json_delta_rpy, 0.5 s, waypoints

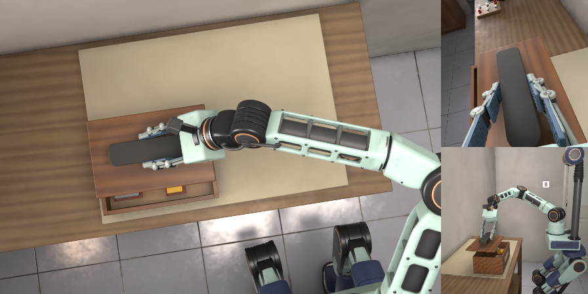R 506 347 192, 5 71 -70, 100 -7 0, 47. Base. Camera 389 236 1406, 7 -3 -100, -22 -98 1

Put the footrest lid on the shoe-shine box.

{"arm": {"position": {"x": -38.8, "y": 1.5, "z": -15.3}, "rotation": {"roll": 0.0, "pitch": 0.5, "yaw": 0.4}, "grip": 0.27}, "base": {"forward": -0.1, "left": 0.1, "turn_left": 0.0}}
